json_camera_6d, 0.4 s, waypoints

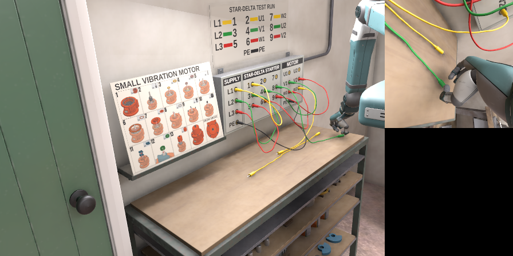R 703 25 1499, 37 84 39, -29 -29 91, 9, tips 17 30 107, 18 64 108, 7 44 74. Camera 1472, -9 -94 -33
{"arm": {"position": [0.703, 0.025, 1.499], "rotation": [-0.882, 0.452, -0.133, -0.286, -0.290, 0.913], "gripper": 0.009, "thumb": [0.017, 0.030, 0.107], "index": [0.018, 0.064, 0.108], "middle": [0.007, 0.044, 0.074]}}

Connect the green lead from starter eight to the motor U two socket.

{"arm": {"position": [0.705, 0.046, 1.507], "rotation": [-0.879, 0.457, -0.133, -0.290, -0.293, 0.911], "gripper": 0.010, "thumb": [0.018, 0.030, 0.107], "index": [0.018, 0.064, 0.108], "middle": [0.007, 0.044, 0.074]}}
